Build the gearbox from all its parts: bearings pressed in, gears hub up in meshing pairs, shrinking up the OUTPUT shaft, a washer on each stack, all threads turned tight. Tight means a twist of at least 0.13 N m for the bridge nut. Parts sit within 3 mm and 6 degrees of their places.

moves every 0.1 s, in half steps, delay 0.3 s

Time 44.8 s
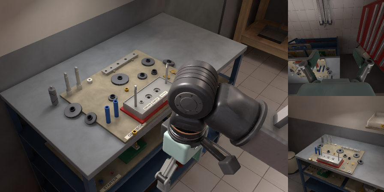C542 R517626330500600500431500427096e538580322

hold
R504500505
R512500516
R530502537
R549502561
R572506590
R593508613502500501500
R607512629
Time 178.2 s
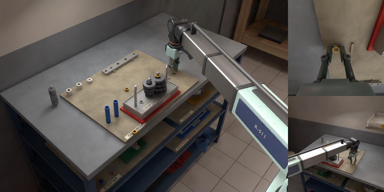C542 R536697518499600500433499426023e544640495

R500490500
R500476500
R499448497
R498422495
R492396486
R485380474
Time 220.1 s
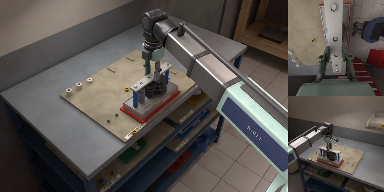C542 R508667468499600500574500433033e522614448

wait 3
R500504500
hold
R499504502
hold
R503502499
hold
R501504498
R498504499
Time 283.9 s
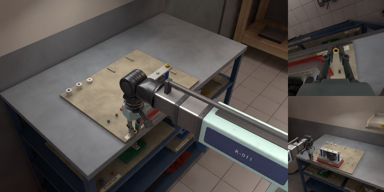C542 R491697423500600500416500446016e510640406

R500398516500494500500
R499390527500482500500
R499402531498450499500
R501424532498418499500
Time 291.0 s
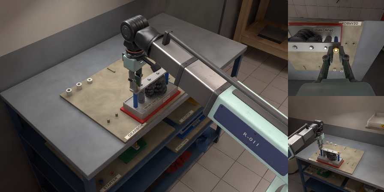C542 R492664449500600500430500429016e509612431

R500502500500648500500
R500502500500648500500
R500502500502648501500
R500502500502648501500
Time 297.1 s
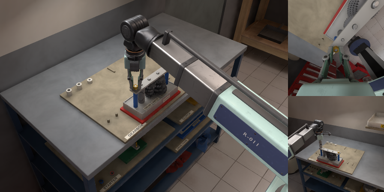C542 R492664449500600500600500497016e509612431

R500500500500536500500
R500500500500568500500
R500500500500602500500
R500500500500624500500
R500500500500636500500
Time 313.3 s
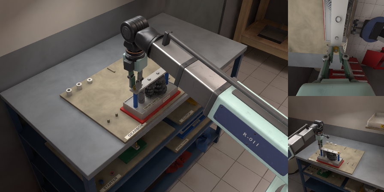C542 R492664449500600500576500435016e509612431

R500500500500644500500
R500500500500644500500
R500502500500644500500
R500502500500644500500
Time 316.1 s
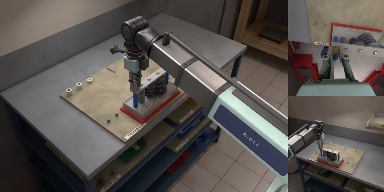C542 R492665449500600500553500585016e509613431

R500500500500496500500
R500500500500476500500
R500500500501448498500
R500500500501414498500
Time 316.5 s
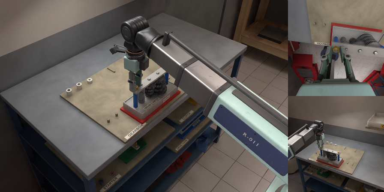C542 R492665449500600500553500585024e509613431

R500500500500386500500
R500500500500368500500
R500500500500360500500
R500500500500356500500
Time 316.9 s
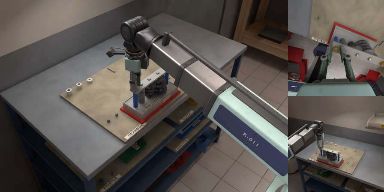C542 R492665449500600500525500597024e508613431

R500500500500356500500
R500500500500356500500
R500500500500356500500
R500500500500356500500
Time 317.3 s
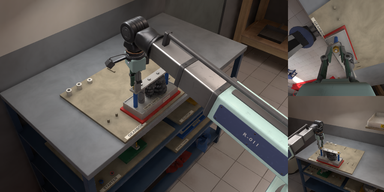C542 R492665449500600500450500587024e509613431

R500500500500356500500
R500500500501356498500
R500500500501356498500
R500500500501356498500
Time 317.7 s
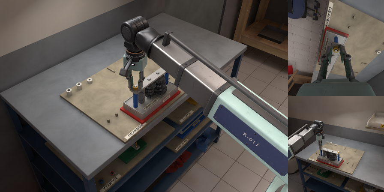C542 R492665449500600500403500525024e509613431

R500500500498356499500
R500500500498356499500
R500502500500356500500
R500502500500356500500
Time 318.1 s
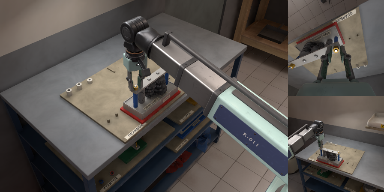C542 R492665449500600501414500448024e509613431

R500500500500354500500
R500500500500354500500
R500500500500356500500
R500500500500356500500
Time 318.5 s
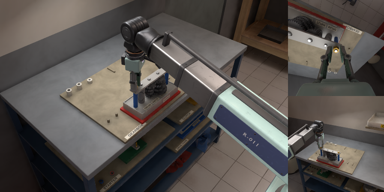C542 R492665449500600500477500403024e509613431

R500500500500356500500
R500500500500356500500
R500500500500360500500
R500500500500376500500
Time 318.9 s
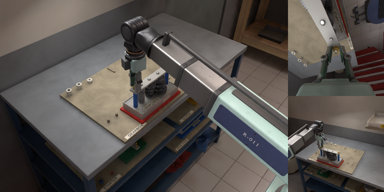C542 R492665449500600500554500416024e509613431

R500500500500398500500
R500500500500434500500
hold
R500500500500486500500
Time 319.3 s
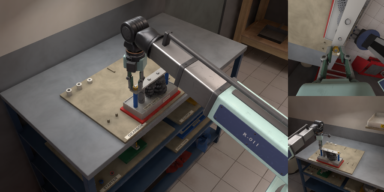C542 R492665449500600500597500475024e509613432

R500500500500496500483
hold
hold
hold
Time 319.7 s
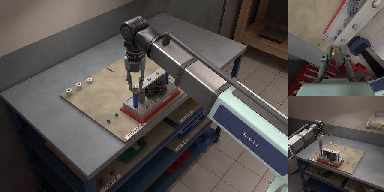C542 R492665449500600500600500496024e509613432

R500500500500504500500
R500500500500522500500
R500500500500548500500
R500500500500580500500
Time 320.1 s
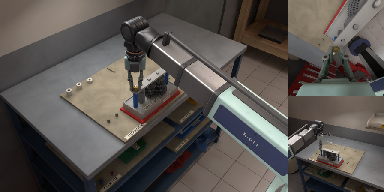C542 R492665449500600500600500497016e509613432

R500500500500606500500
R500500500500622500500
R500500500500630500500
R500500500500632500500
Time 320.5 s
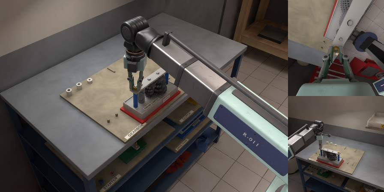C542 R492665449500600500595500468016e509613432

R500500500500634500500
R500500500500634500500
R500500500500634500500
R500500500500634500500
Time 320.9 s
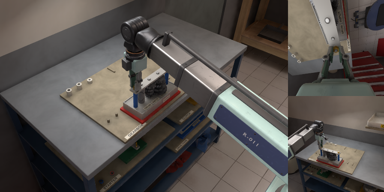C542 R492665449500600500551500414016e509613431

R500500500500634500500
R500500500500634500500
R500500500500634500500
R500500500500634500500
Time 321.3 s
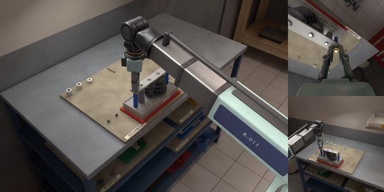C542 R492665449500600500480500402016e509613431

R500500500500634500500
R500500500500632500500
R500500500500630500500
R500500500500614500500
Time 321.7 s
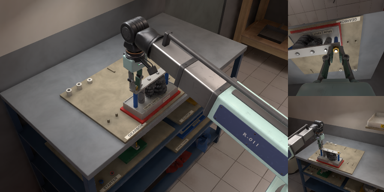C542 R492665449500600500419500442016e509613431

R500500500500596500500
R500500500500572500500
R500500500500554500500
R500500500500544500500
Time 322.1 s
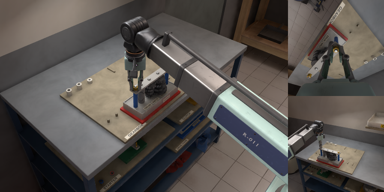C542 R492665449500600500400500506016e509613431

R500500500500538500500
R500500500500536500500
R500500500500536500500
R500500500500536500500
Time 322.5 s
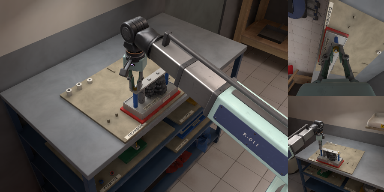C542 R492665449500600500407500537016e509613431

R500500500500536500500
R500500500500536500500
R500500500500536500500
R500500500500530500500
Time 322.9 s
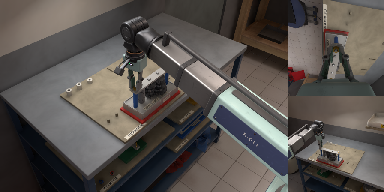C542 R492665449500600500416500555016e509613431

R500500500500500500500
hold
hold
hold
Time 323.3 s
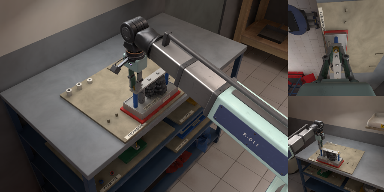C542 R492665449500600500427500568016e508613431

hold
R500500500500498500510
hold
R500500500500498500500
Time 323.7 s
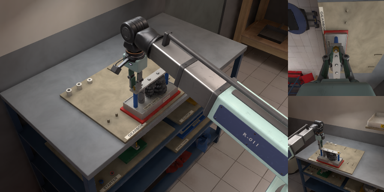C542 R492665449500600500424500565016e509613431

hold
hold
R500494500
R500484500
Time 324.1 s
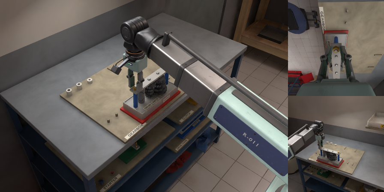C542 R492665449500600500424500565026e509613431

R501464498
R501440498500500500534
R507418492500486500500
R511406483500466500500
R517410477500440500500
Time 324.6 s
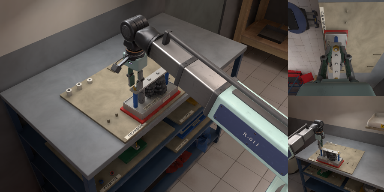C542 R492663449500600500423500564026e509611431

R519424474500416500500
R520440472500406500500
R520452472498408499500
R518462476498424499500
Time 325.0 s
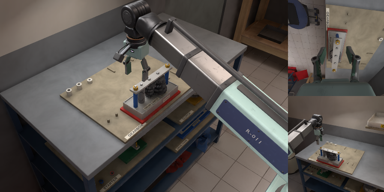C542 R493649447500600500415500552060e510599430

R515470481500444500500
R509480487500466500500
R507488492500482500500
R502494496
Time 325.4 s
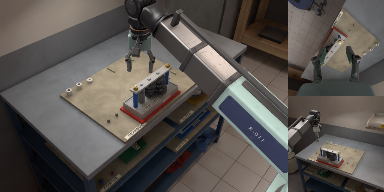C542 R496640443500600500400500505060e513592426

hold
hold
hold
hold
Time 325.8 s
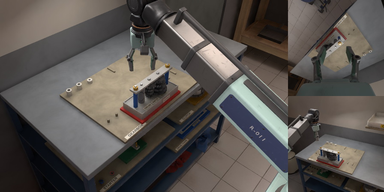C542 R498637441500600500401500490060e514590424

hold
hold
hold
hold
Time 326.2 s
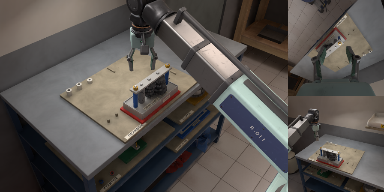C542 R498637441500600500401500489060e514590424

hold
hold
hold
hold
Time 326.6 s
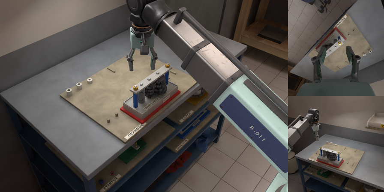C542 R498637441500600500401500490060e514590424

done
